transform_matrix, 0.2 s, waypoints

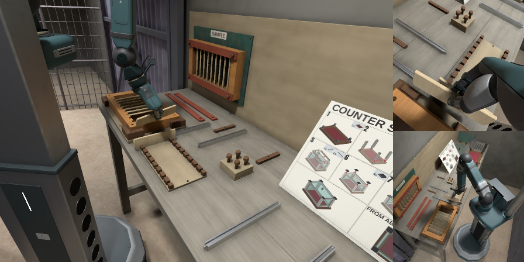R 141 -364 111, 54 1 -84, -64 -64 -42, 2, tips 15 38 124, 21 55 126, 4 55 126. Base. Camera -636 -565 482, 87 5 -49, 8 -100 3
matrix: 0.542 -0.643 0.541 0.141 -0.767 -0.641 0.007 -0.364 0.343 -0.419 -0.841 0.111; gripper: 0.002; thumb: 0.015 0.038 0.124; index: 0.021 0.055 0.126; middle: 0.004 0.055 0.126
base: 0.000 0.000 0.000

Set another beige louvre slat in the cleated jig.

matrix: 0.532 -0.615 0.582 0.193 -0.778 -0.627 0.048 -0.343 0.335 -0.478 -0.812 0.124; gripper: 0.000; thumb: 0.017 0.051 0.120; index: 0.020 0.044 0.122; middle: 0.005 0.052 0.124
